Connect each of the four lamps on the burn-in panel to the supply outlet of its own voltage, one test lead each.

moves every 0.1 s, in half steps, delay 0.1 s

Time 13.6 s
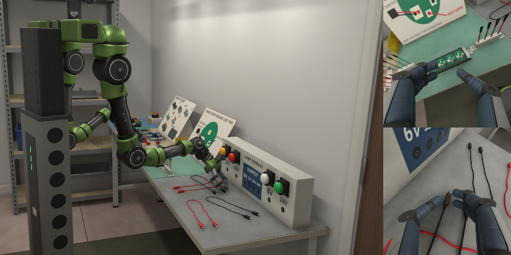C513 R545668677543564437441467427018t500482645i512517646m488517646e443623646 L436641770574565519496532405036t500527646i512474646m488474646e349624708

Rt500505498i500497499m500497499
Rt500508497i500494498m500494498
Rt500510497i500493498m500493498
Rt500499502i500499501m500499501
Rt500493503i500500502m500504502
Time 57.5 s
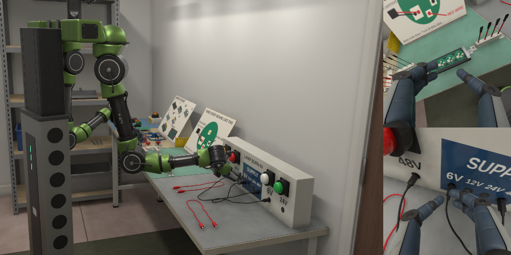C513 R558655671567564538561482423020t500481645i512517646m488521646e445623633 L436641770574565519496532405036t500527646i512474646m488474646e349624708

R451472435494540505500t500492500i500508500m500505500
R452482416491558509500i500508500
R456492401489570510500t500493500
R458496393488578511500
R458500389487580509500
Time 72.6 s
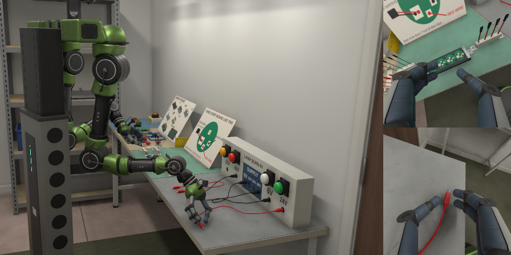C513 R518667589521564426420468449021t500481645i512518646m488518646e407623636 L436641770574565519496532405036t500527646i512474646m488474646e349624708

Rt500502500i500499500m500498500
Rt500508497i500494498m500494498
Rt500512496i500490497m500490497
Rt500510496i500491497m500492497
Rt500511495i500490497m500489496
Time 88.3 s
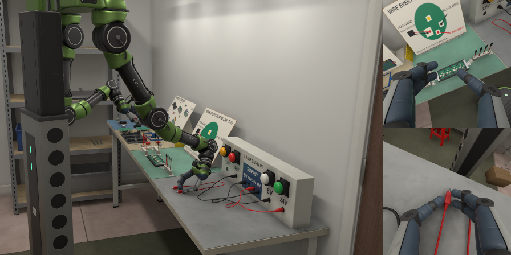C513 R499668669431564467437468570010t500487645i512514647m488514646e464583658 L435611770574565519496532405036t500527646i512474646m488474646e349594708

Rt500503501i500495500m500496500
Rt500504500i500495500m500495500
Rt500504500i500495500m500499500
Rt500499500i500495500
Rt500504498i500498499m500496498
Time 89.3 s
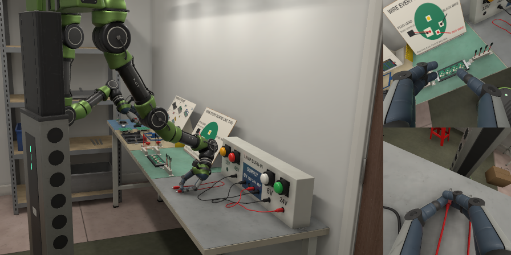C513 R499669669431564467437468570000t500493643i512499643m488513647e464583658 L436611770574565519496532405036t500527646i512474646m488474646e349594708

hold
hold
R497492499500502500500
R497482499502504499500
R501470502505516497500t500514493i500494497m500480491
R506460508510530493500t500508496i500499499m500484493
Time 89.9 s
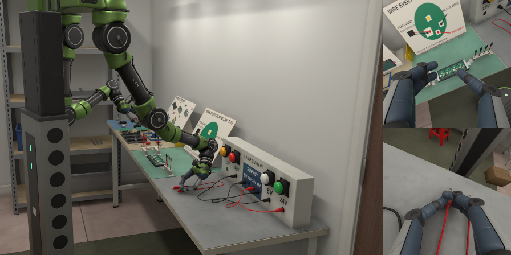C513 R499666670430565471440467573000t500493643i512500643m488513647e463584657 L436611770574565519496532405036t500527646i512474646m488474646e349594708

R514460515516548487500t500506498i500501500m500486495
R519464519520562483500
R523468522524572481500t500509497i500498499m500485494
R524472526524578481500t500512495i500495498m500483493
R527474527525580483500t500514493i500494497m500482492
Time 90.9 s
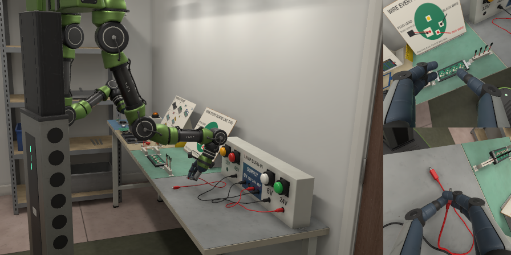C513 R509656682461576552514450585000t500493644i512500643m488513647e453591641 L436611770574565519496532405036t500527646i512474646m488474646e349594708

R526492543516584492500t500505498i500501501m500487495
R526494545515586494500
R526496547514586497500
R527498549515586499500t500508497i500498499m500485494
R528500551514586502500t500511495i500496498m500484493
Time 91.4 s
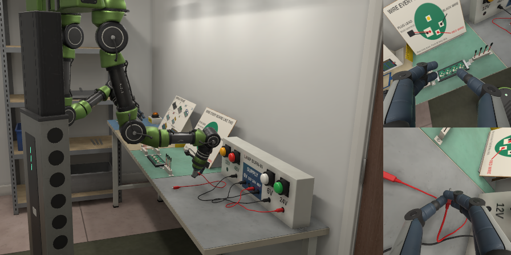C513 R516655692502571571556441558000t500492645i512501644m488513647e443593638 L436611770574565519496532405036t500527646i512474646m488474646e349594708

R528500551515586503500t500513494i500495497m500482492
R528500551514586506500t500515493i500494497m500480491
R529500548515584508500t500517491i500492496m500479489
R531498547516584510500i500492496m500478489
R534496543519584511500t500517491i500492496m500477489
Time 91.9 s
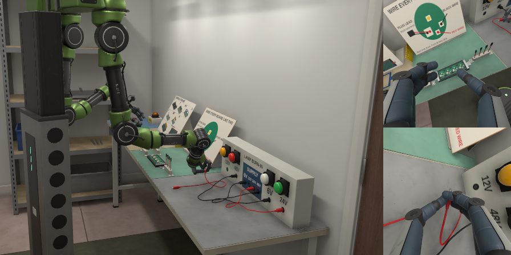C513 R524655702541565564580440509000t500493644i512499642m488513647e436595637 L436611770574565519496532405036t500527646i512474646m488474646e349594708

R535494543521584514500
R534494541523582515500
R534496541526580516500
R534496539529576517500
R532498535529568517500
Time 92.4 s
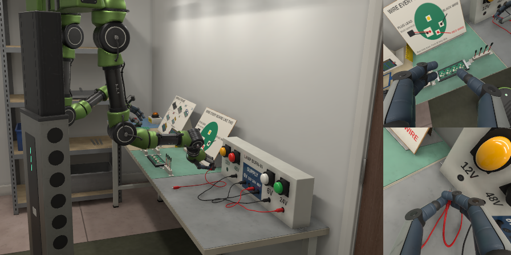C513 R533655711567562540573454450000t500493644i512498642m488513647e434595637 L436611770574565519496532405036t500527646i512474646m488474646e349594708

R530498532528560515500
R530500527524550512500
R528502524521540510500t500512495i500497498m500481491
R525504518515526508500t500505498i500501501m500485494
R521504514509516504500i500502501m500486494
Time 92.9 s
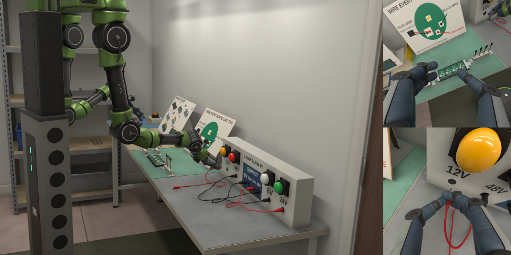C513 R539655716572563528557468424000t500492645i512499643m488513647e438594640 L436611770574565519496532405036t500527646i512474646m488474646e349594708

hold
R506502504
hold
hold
hold
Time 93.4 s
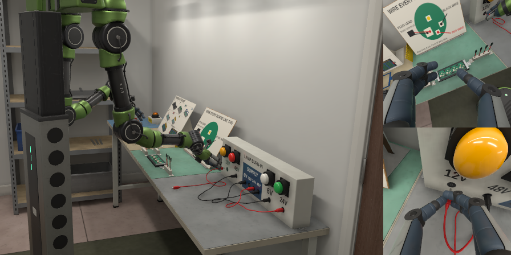C513 R540656717573563527555470422000t500492645i512501643m488513647e440594642 L436611770574565519496532405036t500527646i512474646m488474646e349594708

R504502500
R509506500502498499500
R513508500
R514508502502496499500
R514504502
R513502503
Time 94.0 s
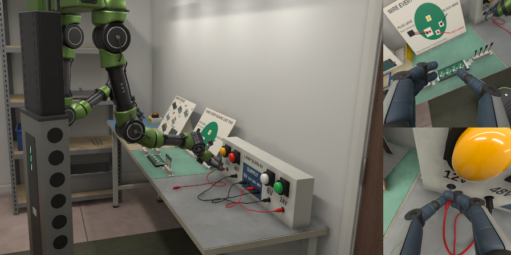C513 R543657717573562529556470423000t500492645i512501643m488513647e442593643 L436611770574565519496532405036t500527646i512474646m488474646e349594708

R513498504
R511498503
R509498504
R508498503t500509496i500498499m500485493
Rt500511495i500496498m500483493
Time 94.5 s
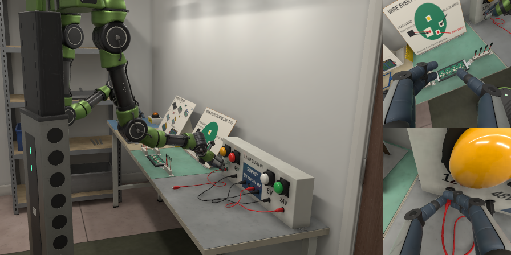C513 R545657718572563529556470423000t500491645i512500643m488512646e444593644 L435611770574565519496532405036t500527646i512474646m488474646e349594708

R505498502t500514494i500495497m500482492
Rt500516493i500494497m500481492
Rt500518491i500493496m500479490
Ri500492496
Rm500478489
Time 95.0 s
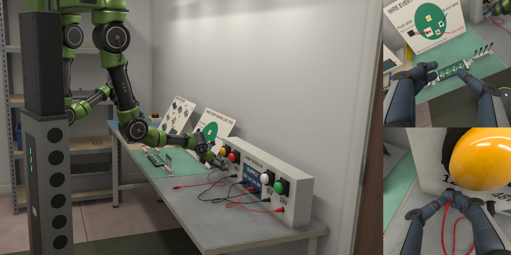C513 R545657718572563529556470423000t500492645i512498642m488512646e445592644 L435611770574565519496532405036t500527646i512474646m488474646e349594708

R505498502
R511498503
R516496505
R519496506
R521496505
R519498506
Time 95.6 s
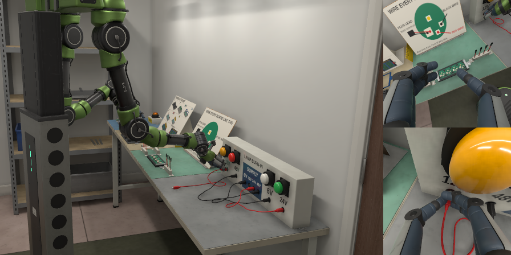C513 R546657719572563529556470423000t500492644i512498642m488512646e446592645 L435611770574564519496532405036t500527646i512474646m488474646e349594708

hold
hold
R511496503
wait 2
R505498502502500499500t500509496i500497498m500488495
R499498498t500499500i500499500m500499500
R496498497t500499500i500502500m500501500
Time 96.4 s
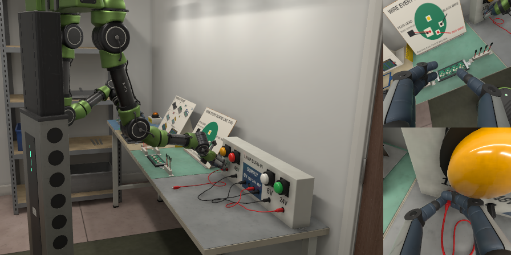C513 R547658719572563529556471423000t500491645i512498642m488512646e447592645 L435611770574565519496532405036t500527646i512474646m488474646e349594708

R495498498500500500500t500498500i500503500m500502500
R492500497t500497500i500504500m500503500
R488498495t500500499i500501500m500499500
R480494492t500492500i500513502m500508500
R474486489500498500500t500491501i500516503
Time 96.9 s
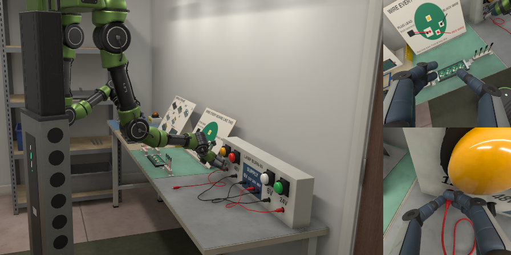C513 R545657718572563529556471423004t500488644i512503643m488516647e445593644 L436611770574565519496532405036t500527646i512474646m488474646e349594708

R460482483495490498500i500515503m500507500
R450482476489476497500i500510503m500502500
R448486473482458491500t500492500i500511502m500505500
R451494471476442488500i500509501m500504500
R454502472473430487500
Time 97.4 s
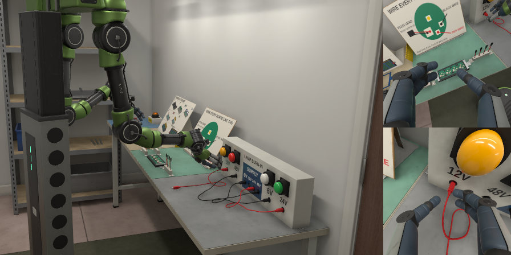C513 R536655714568563537569462438031t500475645i512522647m488525647e438594640 L435611770574565519496532405036t500527646i512474646m488474646e349594708

R457506473472422485500
R459508472477418485500
R459508472479418486500i500501500
R460508471483416489500
R460508471484416490500
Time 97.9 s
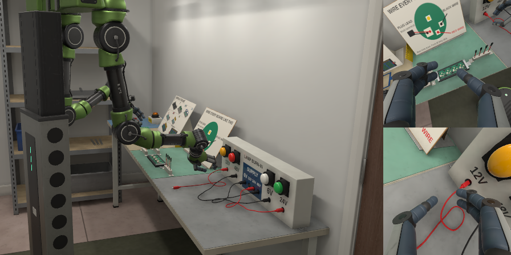C513 R526657709544565562585447496036t500473645i512526647m488526647e439594639 L436611770574565519496532405036t500527646i512474646m488474646e349594708

R461506468486414491500
R462506466489416492500
R463504463490414494500
R463504463488414495500
R463500463489414497500
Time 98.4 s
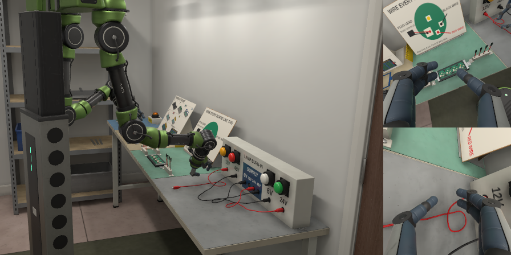C513 R519658703510569572571444543036t500473645i512526647m488526647e446593640 L436611770574565519496532405036t500527646i512474646m488474646e349594708

R464500465488414499500
R466500464488414502500
R466498466486414503500
R465498466485414506500
R462498470486414507500
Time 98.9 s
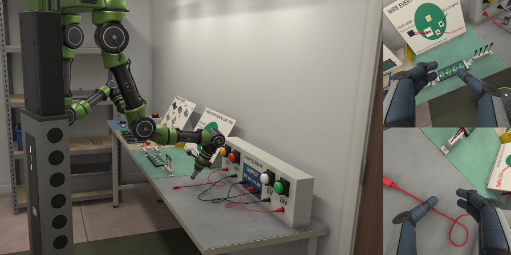C513 R511658695469574559532450580036t500473645i512526647m488526647e456590645 L436611770574565519496532405036t500527646i512474646m488474646e349594708

R463498472485414510500
R462498475483416511500
R462498475481416512500
R463498476482416514500
R466498477480418515500
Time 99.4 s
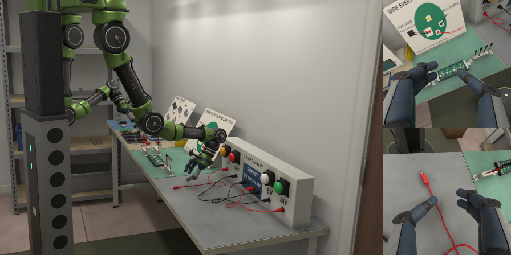C513 R503659689438575521483460590036t500473645i512526647m488526647e462586653 L436611770574565519496532405036t500527646i512474646m488474646e349594708

R466500477481420516500
R469502480480426515500
R472504481483434515500
R478506484486446512500
R482508487489456510500
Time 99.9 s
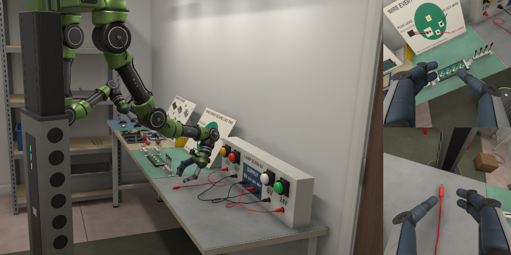C513 R497659684430568478444467576036t500473645i512526647m488526647e462583661 L436611770574565519496532405036t500527646i512474646m488474646e349594708

R486512489492470506500
R489512492496480505500
hold
R496504497
hold
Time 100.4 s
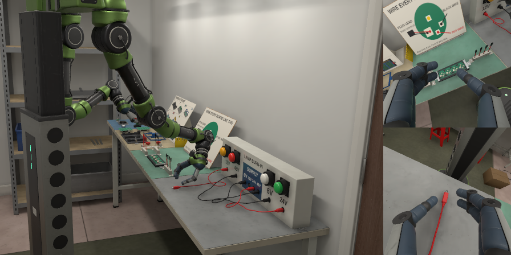C513 R495661683432564465434467568036t500473645i512526647m488526647e462583663 L436611770574565519496532405036t500527646i512474646m488474646e349594708

R497500499
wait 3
R496504497t500504500i500496500m500496500
R493512495i500495500m500495500
R489520492t500504500i500495500m500495500
R488526490t500504500i500495500m500495500
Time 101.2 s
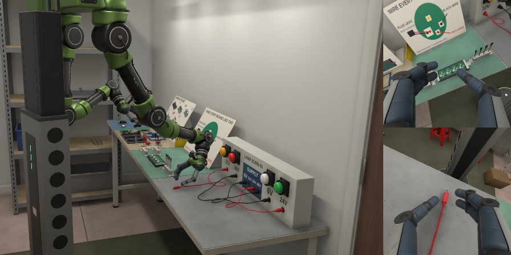C513 R494663682432564465434467568028t500477645i512522647m488522647e462583663 L436611770574565519496532405036t500527646i512474646m488474646e349594708

R489528492t500504500i500495500m500495500
R490526494499500498500t500504500
R493522495t500503499i500497499m500497499
R494516496t500509497i500493498m500493498
R496510497t500502500i500498500m500498500
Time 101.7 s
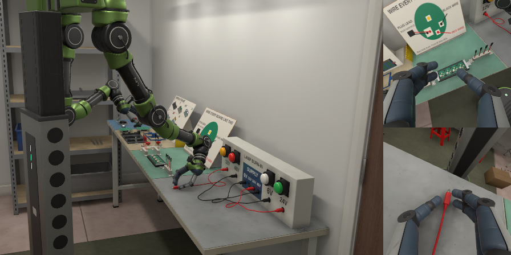C513 R492668681432564465434468568016t500483644i512516646m488516646e463582664 L436611770574565519496532405036t500527646i512474646m488474646e349594708

Rt500505499i500495499m500495499
Rt500496502i500503501m500503501
Rt500499502i500498501m500498501
Rt500501502i500497501m500497501
hold
Rt500503501i500495500m500495500
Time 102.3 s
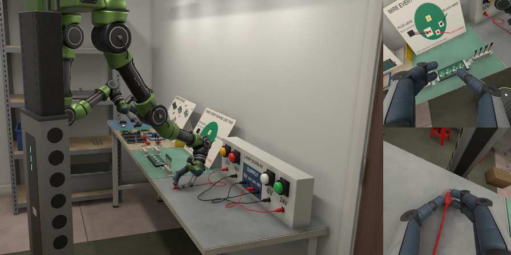C513 R493668681432565465434468568009t500487645i512512647m488513647e463581665 L435611770574565519496532405036t500527646i512474646m488474646e349594708

Rt500504501i500495500m500499500
Rt500505500i500495500
Rt500501500i500499500m500497499
Rt500508496i500494497m500490496
Rt500516491i500489494m500484493
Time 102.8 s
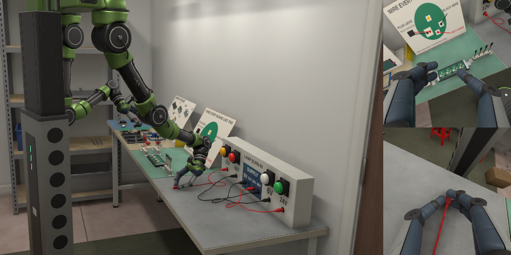C513 R493668681432565465434468568003t500489646i512507647m488513647e463581665 L436611770574565519496532405036t500527646i512474646m488474646e349594708

Rt500521488i500485492m500479491
Rm500479491
hold
Rt500517491
Rm500479491
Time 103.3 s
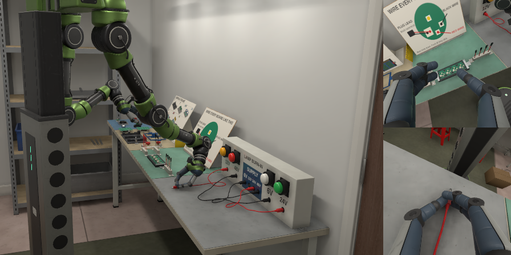C513 R493668681432564465434468568000t500493643i512499643m488512647e463581665 L436611770574565519496532405036t500527646i512474646m488474646e349594708

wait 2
R497494499
R499486498500502500500
R506474495504514498500m500477489
R518466491508530498500t500511495i500497498m500481492
R529464487515550494500t500505498i500501500m500486494
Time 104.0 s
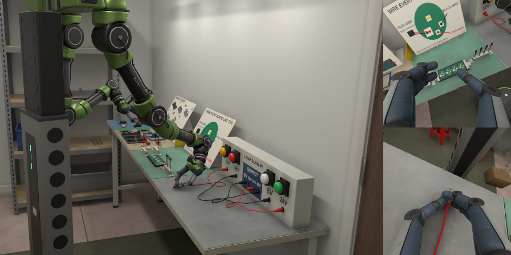C513 R493666681431565468437467570000t500493643i512499643m488513647e462583662 L436611770574565519496532405036t500527646i512474646m488474646e349594708

R539468484520564494500t500507498i500499500m500484494
R547472482521576493500t500509496i500497499m500483493
R552476482521580493500t500512494i500495498m500481492
R553478481521582493500t500507497i500499500m500486494
R553480480521584493500t500506498i500501500m500487495
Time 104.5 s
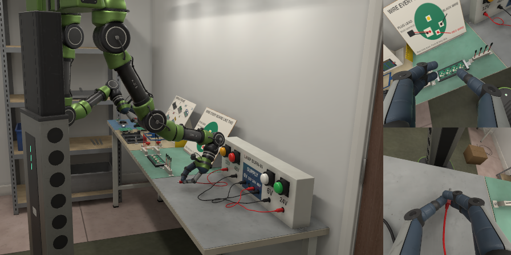C513 R502661679429570512473459587000t500492644i512500643m488512647e464585650 L436611770574565519496532405036t500527646i512474646m488474646e349594708

R553480480520584494500
R553482480519584497500
R553484480517584498500
R554486479513586500500
R552488478513586503500
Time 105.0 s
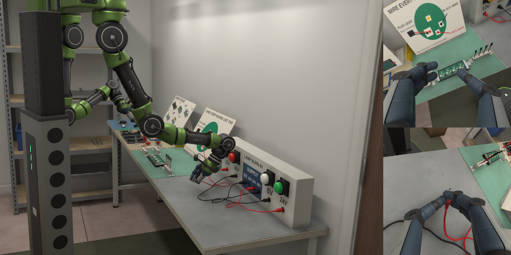C513 R514657676453567557524447581000t500491645i512501643m488512647e462588640 L436611770574565519496532405036t500527646i512474646m488474646e349594708

R552488478511586503500
R550488479510586506500
R550490479509586509500
R552492478508584512500
R552494478506584512500
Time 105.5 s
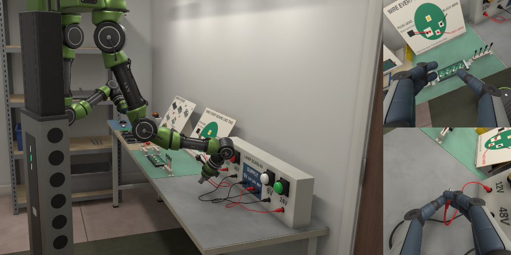C513 R525655673494561579567444549000t500491645i512501643m488512647e456590633 L436611770574565519496532405036t500527646i512474646m488474646e349594708

R554494479506584515500
R553496480505586518500
R554494479507586519500
R553496477507584519500
R556496478510584520500t500507497i500499500m500486494
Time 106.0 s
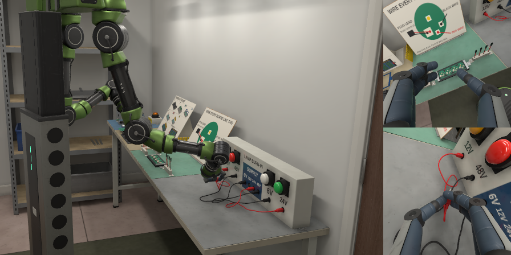C513 R538654668533560573588453499000t500491645i512501643m488512647e450592631 L436611770574565519496532405036t500527646i512474646m488474646e349594708

R556496478511584521500t500506497
R557496480515582521500t500507497
R556498482517580520500t500506498
R554500486518572518500t500507497
R549502490517564516500t500510496i500497499m500484493
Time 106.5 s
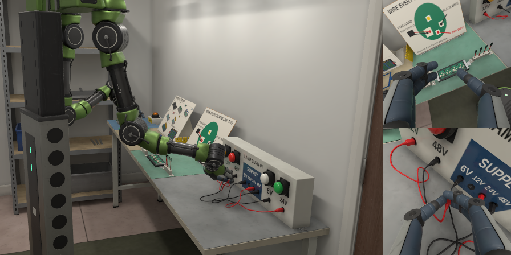C513 R551654663561561551578468446000t500491645i512501644m488512647e447593631 L436611770574565519496532405036t500527646i512474646m488474646e349594708

R545504495516552514500t500512495i500496498m500483492
R539506498514542511500t500514493i500494497m500481491
R532506501511530508500t500508497i500499499m500485493
R524506503506518504500t500505498i500501500m500486494
R515502503
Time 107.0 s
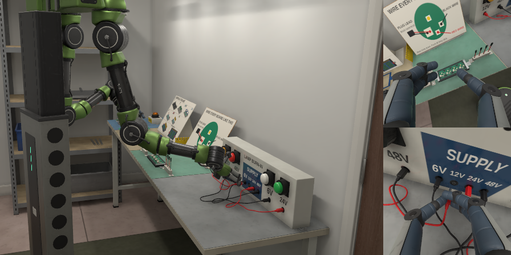C513 R560655662569563535558481421000t500491644i512500643m488512647e449592632 L436611770574565519496532405036t500527646i512474646m488474646e349594708

R508500503
R503500501500502500500m500487494
hold
hold
hold
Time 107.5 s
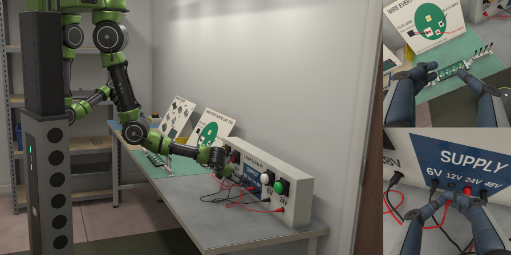C513 R561656663570563534556482419000t500491645i512501643m488512647e450592632 L436611770574565519496532405036t500527646i512474646m488474646e349594708

R502502499501498497500
R508506498501496497500
R513508500501496497500
R514506502501496497500
R515502503
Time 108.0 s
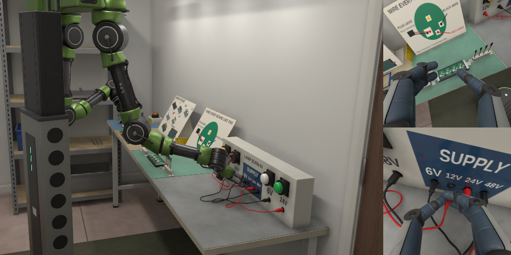C513 R563657663570562535557482420000t500491645i512501643m488511647e453591632 L436611770574565519496532405036t500527646i512474646m488474646e349594708

R513500504
R512498505
R509498504
R509498504
R508498503t500509496i500498499m500486494
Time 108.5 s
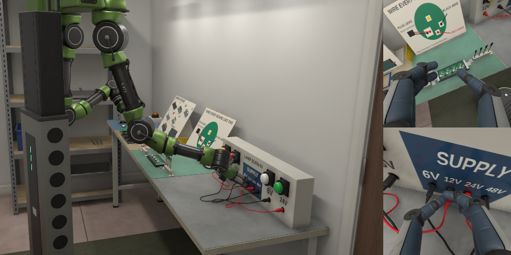C513 R566657664570562536557482420000t500490645i512501643m488511647e455590632 L436611770574565519496532405036t500527646i512474646m488474646e349594708

R508498503t500512495i500497498m500484493
Rt500514494i500495498m500483492
Rt500515493i500494497m500481491
Rt500517491i500493496m500479489
Rt500518491i500493496m500478489
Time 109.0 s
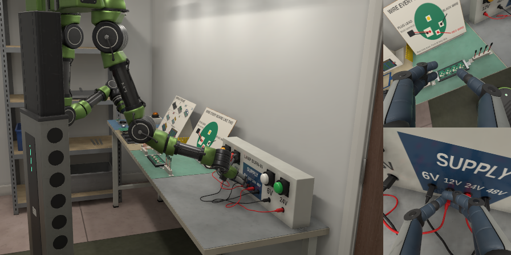C513 R566657664570562536557482420000t500491644i512499642m488511647e456590632 L436611770574565519496532405036t500527646i512474646m488474646e349594708

hold
R505496502
R511496503
R515496503
R519498506
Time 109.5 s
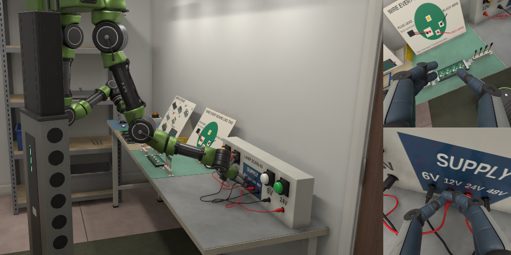C513 R566657664570562536558482420000t500492644i512498642m488511646e457590632 L435611770574565519496532405036t500527646i512474646m488474646e349594708

R521498505
hold
hold
R511498503
hold
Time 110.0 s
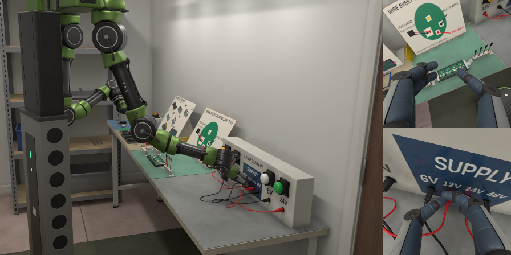C513 R568657664570562536558482420000t500492644i512498642m488511646e458589632 L435611770574564519496532405036t500527646i512474646m488474646e349594708

hold
R503496501t500509496i500497498m500488495
R497498499t500499500i500499500m500499500
R495498498t500498500i500502500m500501500
R493498499500498500500t500498500i500503500m500502500
R490498498t500497500i500504500m500503500
R489496497t500501500i500501500m500500499
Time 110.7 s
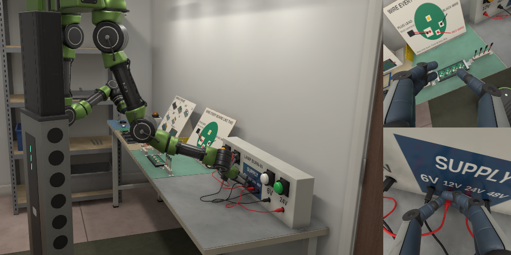C513 R567657665570562536558482420001t500489644i512500642m488514647e457590632 L436611770574565519496532405036t500527646i512474646m488474646e349594708

R484492495t500492500i500513502m500508499
R478482491t500492500i500515503m500508499
R460468484t500492501i500515504
R441454477t500495501i500511503m500503501
R424444470t500489501i500515502m500508501
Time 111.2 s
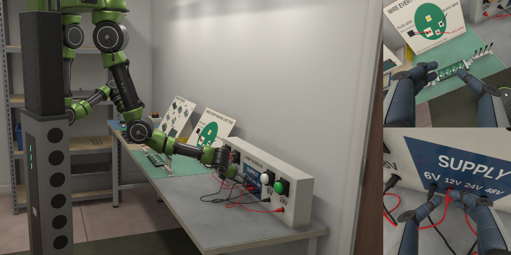C513 R563654663569562537558482421021t500480645i512515645m488522646e450592631 L436611770574565519496532405036t500527646i512474646m488474646e349594708

R413440466t500482501i500521501m500516501
R416444469t500484500
R428452474
R450466481
R467478488t500498500
